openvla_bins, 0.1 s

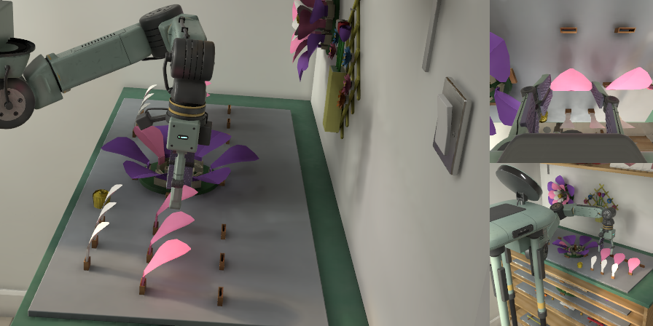R -121 50 1399, -14 91 38, 0 39 -92, 69. Base. Camera 695, 8 -92 -39

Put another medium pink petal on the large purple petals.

128 124 126 128 128 128 146 128 128 128
